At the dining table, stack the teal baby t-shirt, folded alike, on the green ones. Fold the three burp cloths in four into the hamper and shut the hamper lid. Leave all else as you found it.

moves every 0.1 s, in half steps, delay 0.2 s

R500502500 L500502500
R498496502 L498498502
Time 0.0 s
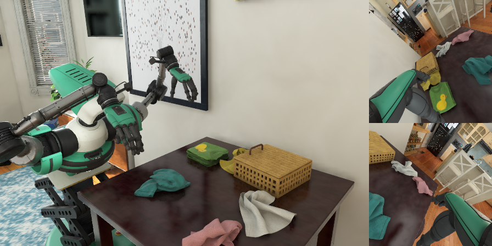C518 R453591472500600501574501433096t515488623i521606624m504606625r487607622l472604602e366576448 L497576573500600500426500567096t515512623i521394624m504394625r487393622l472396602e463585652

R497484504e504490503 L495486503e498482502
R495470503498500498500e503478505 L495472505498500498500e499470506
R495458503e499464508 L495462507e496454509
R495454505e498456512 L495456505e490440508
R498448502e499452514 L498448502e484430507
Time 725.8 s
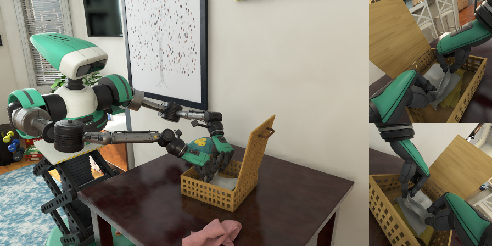C518 R518638497524597499594477477000t514538625i524552626m505552626r490543556l478542551e403584477 L532638515483597485452505587000t514461625i526450626m503452626r490457556l478458551e484607614

Rt500483499i499515499m500518500r500498508l501498505 Lt499519499i499482500r500502508l501502507
Rt500483499i499518498m500516500 Lt499518500i499483499m501481499
Rt500491500i499510499m500507500r500499503 Li499492499m501492499r500501503l500501503
Rt500497500m500502500l500500502 Lt500503500
Rr500500501
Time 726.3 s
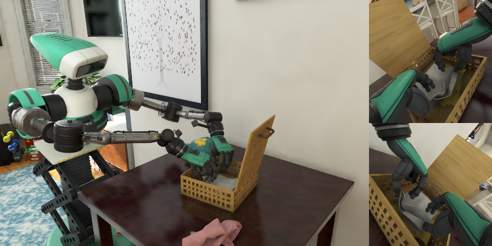C518 R518638496524597499594477477030t515524624i524568626m506570625r490541564l479539556e403584476 L532638516483597484452505587030t515476624i524431626m506431625r490459564l479460558e484607615

Rl500500502
hold
R498502502 L498502502
hold
hold
R498502502 L498502502
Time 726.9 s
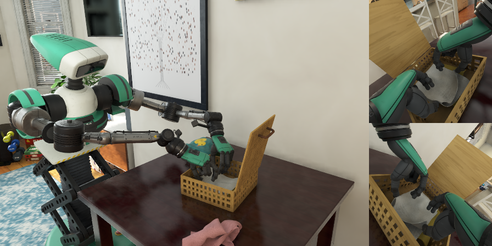C518 R518638497524597499594477477037t515521624i524573625m506572625r490540566l478539559e403584476 L532638516483597485452505587036t515479624i524428625m507428625r490460566l478461560e484607615

hold
hold
R498504500 L500502502
R498504502
L498502502
hold
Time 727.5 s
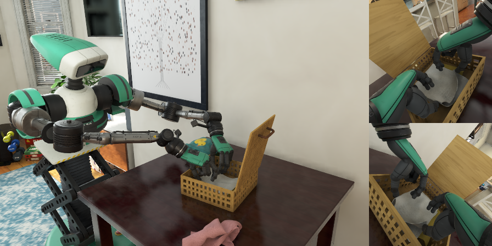C518 R518638497524597499594477477037t515521624i524573625m506572625r490540566l478539559e403584476 L531638516483597485452505587036t515479624i524428625m507428625r490460566l478461560e484607615

R498502500
hold
hold
R500500500
R500494502 L498496500
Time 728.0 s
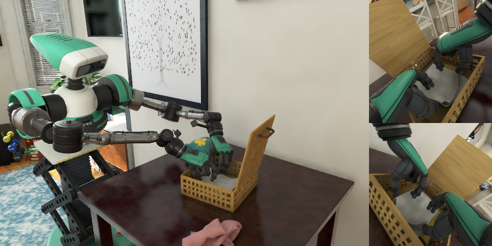C518 R517639497524597499594477477037t515521624i524573625m506572625r490540566l478539559e402584476 L531638516483597485452505587036t515479624i524428625m507428625r490460566l478461560e484607616

R498488502 L496488499
R496484501 L496480501
R495478503 L496476501
R497474504 L498474500
R499470504 L498472500
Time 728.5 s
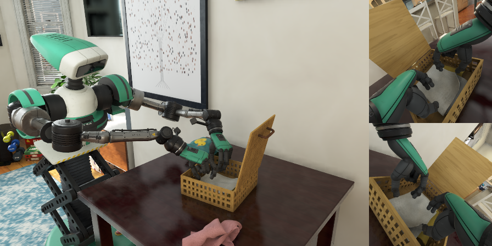C518 R517636497524597499594477477037t515521624i524573625m506572625r490540566l478539559e402583475 L531636516483597484452505587036t515479624i524428625m507428625r490460566l478461560e484606616

R500470502 L498468500
R498470502 L498468502
R496470499 L499470504
R496468497e497474495 L501470504
R497468495 L503470505
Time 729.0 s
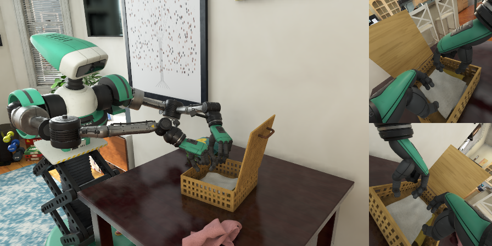C518 R517628498524597499594477477037t515521624i524573625m506572625r490540566l478539559e402579474 L530627516483597484452505587036t515479624i524428625m507428625r490460566l478461560e485604615

R495470495 L505470507
R493474495 L505472507
R495476493 L505476507
R497480493 L505480505
R497486495 L503486505
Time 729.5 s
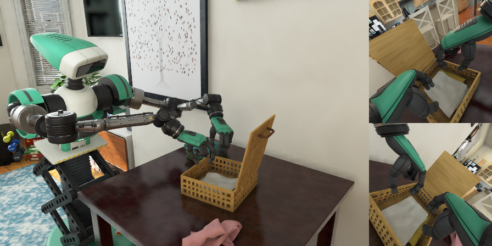C518 R515619496524597499594477477037t515521624i524573625m506572625r490540566l478539559e400575473 L531618518483597484452505587036t515479624i524428625m507428625r490460566l478461560e487601615

R496494499 L502494502
R498498500
hold
R500502500
R498502500
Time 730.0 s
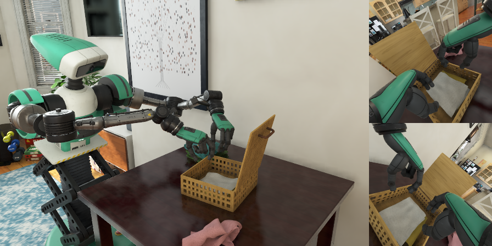C518 R515615495524597499594477477037t515521624i524573625m506572625r490540566l478539559e399573472 L532615519483597484452505587036t515479624i524428625m507428625r490460566l478461560e487600614

R492502488
R484500475500504500500
R476498461500506500500
R470496450498508500500e469488470
R466498443498508498500e465484467
R464498439498510498500e459492466
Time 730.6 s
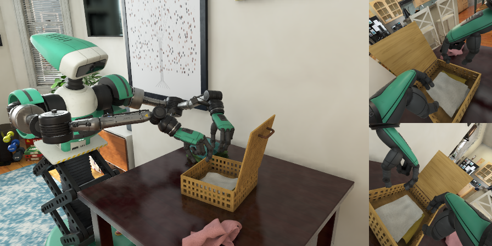C518 R512615490524597499594477474037t515521624i524573625m506572625r490540566l478539559e396573468 L532615519483597484452505587036t515479624i524428625m507428625r490460566l478461560e487600614

R465498435498510500500e459498468
R465502435500510500500e461498471
R469502436498510500500e464496475
R471502436498508500500e465496480
R471506438498508500500e467498482
